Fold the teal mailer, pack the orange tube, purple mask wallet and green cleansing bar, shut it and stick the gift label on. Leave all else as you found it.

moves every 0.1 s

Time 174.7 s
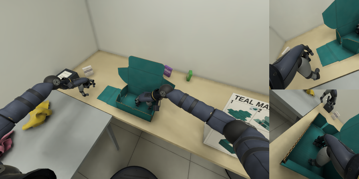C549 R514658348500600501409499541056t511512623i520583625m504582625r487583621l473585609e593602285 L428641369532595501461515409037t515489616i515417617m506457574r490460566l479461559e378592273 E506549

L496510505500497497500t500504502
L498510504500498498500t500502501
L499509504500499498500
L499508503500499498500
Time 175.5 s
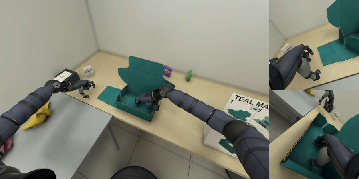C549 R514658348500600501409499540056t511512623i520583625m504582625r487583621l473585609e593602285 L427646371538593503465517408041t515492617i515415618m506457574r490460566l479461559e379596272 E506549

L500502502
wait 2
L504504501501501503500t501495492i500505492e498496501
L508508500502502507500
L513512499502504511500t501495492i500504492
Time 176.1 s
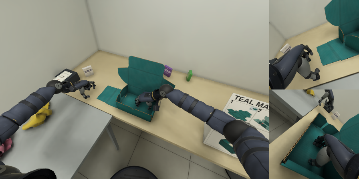C549 R514658348500600501409499540056t511511623i520583625m504582625r487583621l473585609e593602285 L428647370533594504463517408035t515488612i515420612m506457574r490460566l479461559e379595273 E506549

L517514498503505514500t500497496i500502497
L518516497504505516500t500494500i501506499m500500499r500500499l500500499
L517517497504504516500t500498498i500502499m500500501r499500500l500500501
L515518500503503512500t501493498i501506498m500500499r500500499l500500499
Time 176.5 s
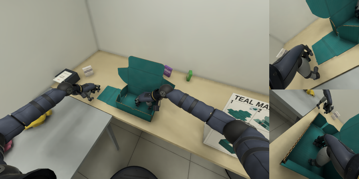C549 R514658348500600501409499540056t511511623i520583625m504582625r487583621l473585609e593602285 L434654369512599508454512412027t515483609i516424609m506457574r490460565l479461559e381596275 E506549

L511520503502503508500t501486495i502512495m500500497r500500497l501500498
L506522504t500501499i500498499m500500501r500500501l501500500
L503520505m500500501l500500501
L501513504m500500502r500500502
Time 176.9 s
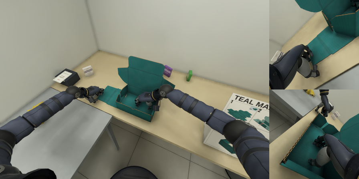C549 R514658348500600501409499540056t511511623i520583625m504582625r487583621l473585609e593602285 L437661369505599509451511414019t516477606i517428606m506457573r490460565l479461558e385601276 E506549

hold
L501503505t500503501
L503503509
L504503511
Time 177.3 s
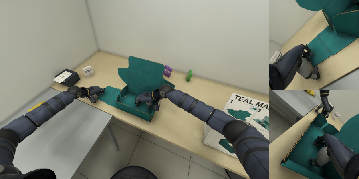C549 R514658349500600501409499540056t511512623i520583625m504582625r487583621l473585609e593602286 L438662371505599509451511414029t516484607i516423607m506457574r490460566l478461559e387601278 E506549

L504504510
L503504507
hold
L502504503500500500500t500499499
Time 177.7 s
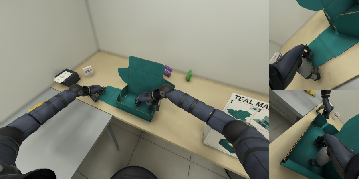C549 R514658349500600501409499541056t511512623i520583625m504582625r487583621l473585609e593602286 L439662374505599509451510414031t516485607i516423607m506457574r490460566l478461559e388602280 E506549

hold
Lt500498499
hold
Lt500498499
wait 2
L501502503t501498499
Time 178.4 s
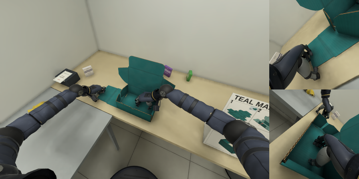C549 R514658349500600501409499541056t511511623i520583625m504582625r487583621l473585609e593602286 L439662374505599509451510414029t516484607i516423607m506457574r490460566l478461559e389602280 E506549

L501501503
L502500503
L502499503
L502498503
L501497503
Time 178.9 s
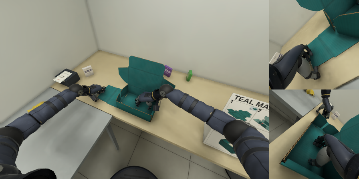C549 R514658349500600501409499541056t512511623i520583625m504582625r487583621l473585609e593602285 L439661374505599509451510414029t517483607i516423607m506457574r490460566l478461559e388602280 E506549

L501497503
L501497503t499499500
L502497503
L502497503
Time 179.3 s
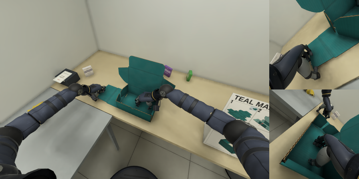C549 R514658349500600501409499541056t512511623i520583625m504582625r487583621l473585609e593602285 L439660374505599509451510414029t516483607i516423607m506457574r490460566l478461559e388601280 E506549

L501498503t499499499
hold
hold
L501497504500501500500
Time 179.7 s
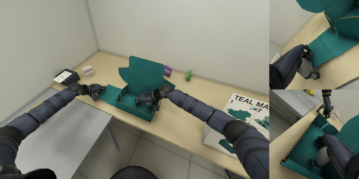C549 R514658349500600501409499541056t512511623i520583625m504582625r487583621l473585609e593602285 L439660374505599509451510414029t516483607i516423607m506457574r490460566l478461559e388601280 E506549

L502495504
L502494504
L502494504501500499500t499500499
L502493504
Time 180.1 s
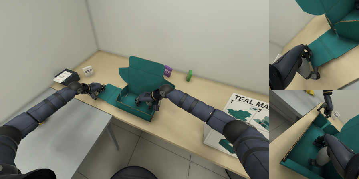C549 R514658349500600501409499541056t512511623i520583625m504582625r487583621l473585609e593602285 L439657374505599510450511414029t516483607i516423607m506457574r490460566l478461559e388600280 E506549

L502492503501501499500
L502491503501501499500
L502490503501500499500
L503489503501500499500t500499499
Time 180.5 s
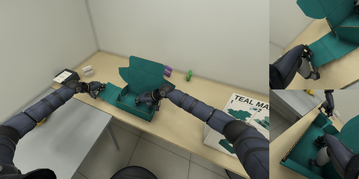C549 R514658349500600501409499541056t512511623i520583625m504582625r487583621l473585609e593602285 L440653374506599512450513415029t516484607i516423607m506457574r490460566l478461559e386599280 E506549

L503488502502500499500
L504487501
L505487501501501499500
L506487501501502498500
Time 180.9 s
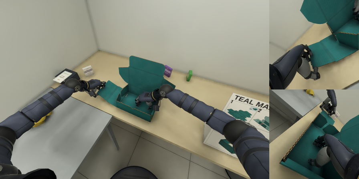C549 R514658349500600501409499541056t512511623i520583625m504582625r487583621l473585609e593602285 L442648373508599514449516415029t516484607i516423607m506457574r490460566l478461559e385598279 E506549

L506488501502502498500
L504492502
hold
hold
hold
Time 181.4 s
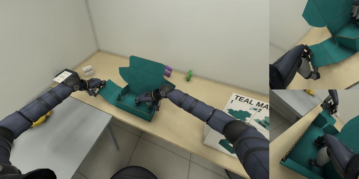C549 R514658349500600501409499541056t512511624i520583625m504582625r487583621l473585609e593602285 L443646373509598515448518416029t516484607i516423607m506457574r490460566l478461559e384597279 E506549

L504494502500502500500
L508488501501503499500
L511484501502504499500
L513483500502504498500
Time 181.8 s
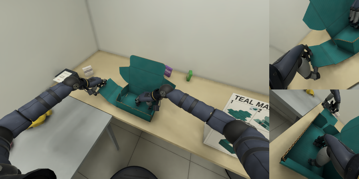C549 R514658349500600501409499541056t512511624i519583625m504582625r487583621l473585609e593602285 L445642372510598516445519419029t516484607i516423607m506457574r490460566l478461559e384596279 E506549

L514482498502505498500
L515483495502505498500
L516482493502505498500t500501500
L517483493502505498500
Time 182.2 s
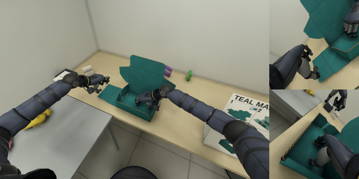C549 R514658349500600501409499541056t512511624i520583625m504582625r487583621l473585609e593602285 L452633370514597519440524423028t516482606i516423607m506457574r490460566l478461559e383595279 E506549

L518484493501505499500
L520486492500504499500
L520489492500504499500
L516493493500504500500
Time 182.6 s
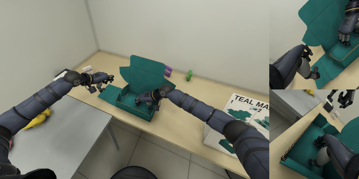C549 R514658349500600501409499541056t512511624i520583625m504582625r487583621l473585609e593602285 L460627366517597519436526428028t516483607i516423607m506457574r490460566l478461559e383595280 E506549

L502498492
L487504490499499500500t500496500i500504501
L476507490495500499500t501495500
L471508493491502499500i501505501
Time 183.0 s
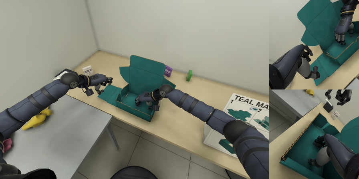C549 R514658349500600501409499541056t512511623i520583625m504582625r487583621l473585609e593602285 L456627361517597517435524428024t516480607i516425608m506457574r490460566l478461559e379592277 E506549

L465511501488501497500t500499499i500502499
L461514510486499496500t500493498i501508497m500500498r500499498l501500498
L461517520489492495500t500501500i500502499m500500501r500499500l501500500
L465518526493486494500t500498500i500504499m500500499
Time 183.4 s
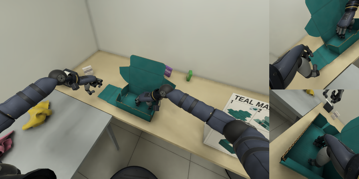C549 R514658349500600501409499541056t512511624i520583625m504582625r487583621l473585609e593602285 L440632363523597501439515423016t516475605i517432606m506457573r490459565l479461558e377589276 E506549

L471520526495485494500t500503504i499498504m500500501r500500501l500500501
L476520523496487495500t499509508i499493507
L484518516498491496500t499514510i498485511
L491514510499495497500t498512507i499488507
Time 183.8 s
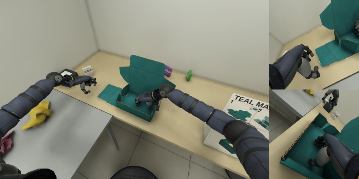C549 R514658349500600501409499541056t512511624i520583625m504582625r487583621l473585609e593602285 L430640372531595500455514412029t516484613i516424614m506457574r490459566l479461559e380592277 E506549

L494512506500497497500i499491505
L496511505500497497500t499503502
L497511504500498498500t500502501i500498501
L497510504500499498500t501501501
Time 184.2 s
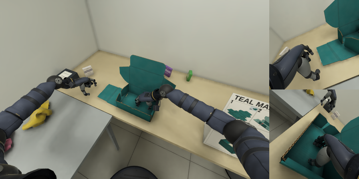C549 R514658349500600501409499541056t512511624i520583625m504582625r487583621l473585609e593602285 L428644374535594501459516410040t514491617i515415619m506457574r490459566l479461559e381595277 E506549

L498508503500499498500
L499507503
L499506503500499499500
L499505503
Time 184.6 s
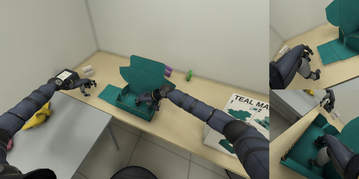C549 R514658349500600501409499541056t512511623i520583625m504582625r487583621l473585609e593602285 L427647374537593502461517410041t515492618i515415618m506457574r490459566l479461559e382596276 E506549

hold
hold
hold
R502519495 L504504500500500503500t500495492i500504492
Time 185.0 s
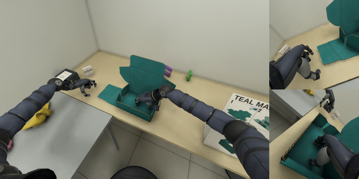C549 R514658349500600501409499541056t512511623i520583625m504582625r487583621l473585609e593602285 L427647375537593502461517409041t515492617i515415618m506457574r490459566l479461559e382597276 E506549

R502520495 L508507499501501506500e497495500
R503521495 L513511497503501510500t500496492i500504492
L517514496504502514500t501496495i501504495
L519516495504502515500t500494500i501506499m500500499r500500499l500500499
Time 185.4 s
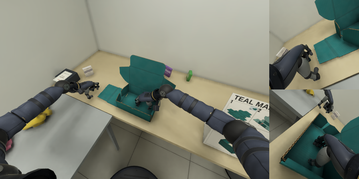C549 R514658349500600501409499541056t512511623i520582625m504582625r487583621l473585609e593602286 L433652372521598506457515411031t516485608i516422608m506457574r490459566l479461559e382595277 E506549

L518515497504502515500t500498498i500502498m500500501r500501500l500500501
L515517499503501512500t501493498i501506498m500500499r500500499l500500499
L511517502502501508500t500501498i500499499m500500501r500500501l500500501
L507518504
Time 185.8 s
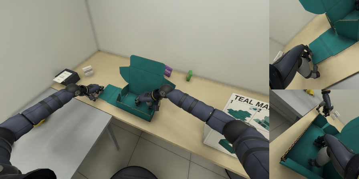C549 R514658349500600501409499541056t512511623i520582625m504582625r487583621l473585609e592602286 L437658371507599510453512412024t516480607i517426607m506457574r490460565l479461559e384598278 E506549

L504516506
L502511506
hold
L501502504
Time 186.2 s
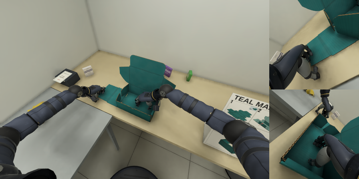C549 R514658349500600501409499541056t512511623i520582625m504582625r487583621l473585609e593602286 L439662373506599510453512413028t516483607i516423608m506457575r490460566l478461560e387600279 E506549

L502501506
L503502508
L504502508
L504501508
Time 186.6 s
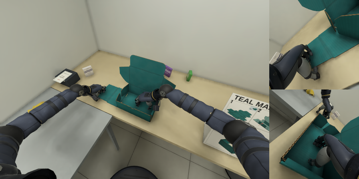C549 R514658349500600501409499541056t512511623i520582625m504582625r487583621l473585609e593602286 L440662375506599510453512413029t516483607i516423608m506457575r490460566l478461560e388601281 E506549

L503501507
L501502506
Lt500499500
L501500504501500501500
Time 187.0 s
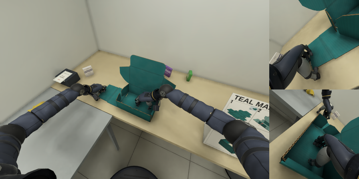C549 R514658349500600501409499541056t512511623i520582625m504582625r487583621l473585609e593602286 L440662376506599510453512413030t516484607i516423608m506457575r490460566l478461560e389601282 E506549

L502497503502500501500
L502496503503499500500
L502497503503499500500t500498499
L502496503504500500500
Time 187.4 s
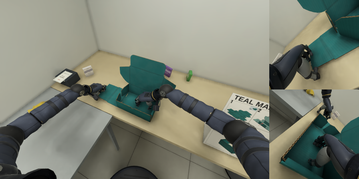C549 R514658349500600501409499541056t512511623i520582625m504582625r487583621l473585609e593602286 L440660376505599514453515413030t516484607i516423608m506457575r490460566l478461560e389602281 E506549

L502494503505500500500t500498498
L502493503506500500500
L503492503506499500500
L503491503507499499500t500498499
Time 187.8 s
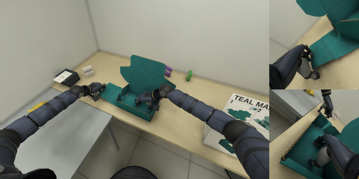C549 R514658349500600501409499541057t512510623i520582625m504582625r487583621l473585609e593602286 L441656376505597523454523414029t516483607i516423608m506457575r490460566l478461560e387602278 E506549

L504491503508500499500
L504490503509500500500
L504490502508499500500
L505489501508500500500
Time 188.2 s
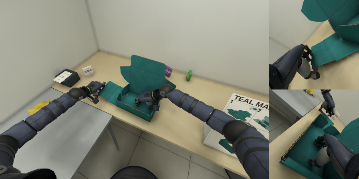C549 R514658349500600501409499541057t512510623i520583625m504582625r487583621l473585609e593602286 L442652376505594535455533417028t516483606i516423608m506457575r490460566l478461560e387604274 E506549

L506488501508500500500t501499499
L506488501508500500500
L507489501507499501500t501500500
L507489501507499501500
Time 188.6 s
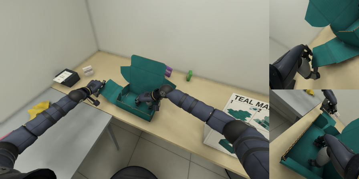C549 R514658349500600501409499541057t512510623i520583625m504582625r487583621l473585609e593602286 L443646376504589545455542421028t516483607i516423608m506457575r490460566l478461560e387607269 E506549

L506490501506500501500
L504495502504500500500
L503499503
hold
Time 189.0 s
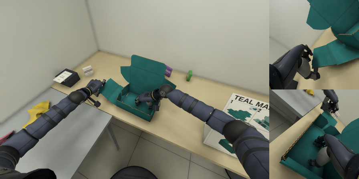C549 R514658349500600501409499541057t512510623i520583625m504582625r487583621l473585609e593602286 L444644375503587549455545423029t516484607i516423608m506457575r490460566l478461560e388609267 E506549

Lt501499499
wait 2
R503522495 L504497503501501501500
R503523495 L507493503503502501500
L509490502505501501500
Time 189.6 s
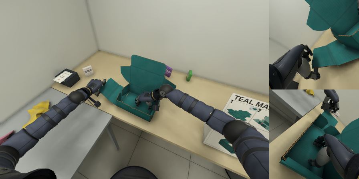C549 R514658349500600501409499541057t512510623i520582625m504582625r487583621l473585609e593602286 L445643375503586550453546424029t516484607i516423608m506457575r490460566l478461560e388609267 E506549

L510489501506500502500
L511488500506499502500
L512489498506499502500
L512489497506499503500t499501500
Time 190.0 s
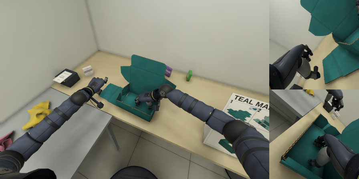C549 R514658349500600501409499541057t512510623i520583625m504582625r487583621l473585609e592602286 L449636374501581559452552429028t517482606i516423608m506457575r490460566l478461560e392614264 E506549

L512488497505498504500
L514488497505498504500
L515489497505498505500
L516490497504498505500e513509500
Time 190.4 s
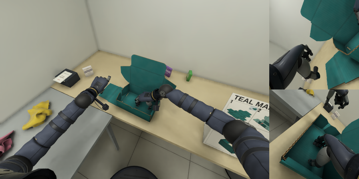C549 R514658349500600501409499541057t512510623i520583625m504582625r487583621l473585609e592602286 L455630372494576565451555432028t516483607i516423608m506457575r490460566l478461560e398619262 E506549

L517491496503498505500
L518491496503498505500
L518493495504498506500
L517494496504498506500
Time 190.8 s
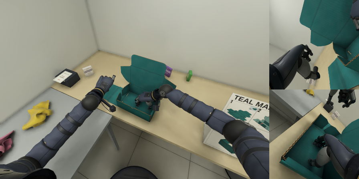C549 R514658349500600501409499541057t512510623i520583625m504582625r487583621l473585609e592602286 L461626369487572568449555433028t516483607i516423608m506457575r490460566l478461560e404623262 E506549

L515496496503498504500
L509499499501498502500
L504501502
hold
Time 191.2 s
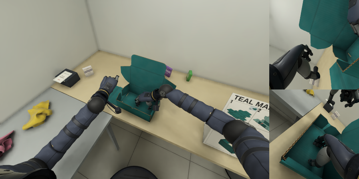C549 R514658349500600501409499541057t512510623i520583625m504582625r487583621l473585609e592602286 L466624367481568571448554434028t516483607i516423608m506457575r490460566l478461560e409626261 E506549

L500502503
hold
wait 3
L500503504
hold
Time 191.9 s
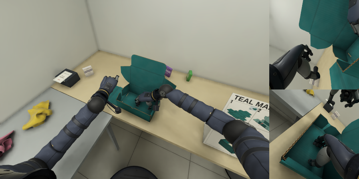C549 R514658349500600501409499541057t512510623i520583625m504582625r487583621l473585609e592602286 L466624367482568571448554434028t516483607i516423608m506457575r490460566l478461560e409626261 E506549

hold
hold
L495507504496501499500
L489512506492501498500
L482518508487501496500
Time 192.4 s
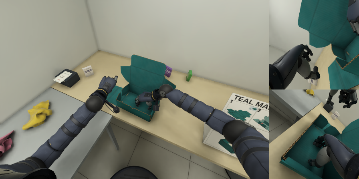C549 R514658349500600501409499541057t512510623i520583625m504582625r487583621l473585609e592602286 L463626368483572567448552432028t516483607i516423608m506457575r490460566l478461560e406624262 E506549

L478523509484502495500
L476524509482502494500
L476524510482502494500
L476524510482502494500
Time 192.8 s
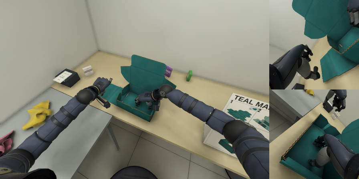C549 R514658349500600501409499541057t512510623i520583625m504582625r487583621l473585609e593602286 L455635370490586550450539423028t516483607i516423608m506457575r490460566l478461560e396616268 E506549

L476525509482502494500
L476524509482502494500
L476525509482502494500
L477526510483501494500
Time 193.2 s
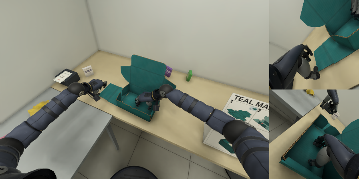C549 R514658349500600501409499541057t512510623i520583625m504582625r487583621l473585609e592602286 L443646372500597523450520416028t516483607i516423608m506457575r490460566l478461560e389606274 E506549

L481528510485501495500
L491528509491501497500
L499528508
L503526507499500500500
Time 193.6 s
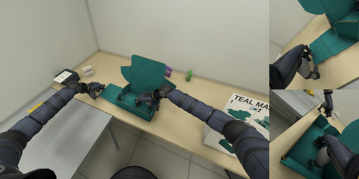C549 R514658349500600501409499541057t512510623i520583625m504582625r487583621l473585609e593602286 L438658375505599510450511414028t516483607i516423608m506457575r490460566l478461560e391606278 E506549

L504520507
L502512506
hold
L501504504
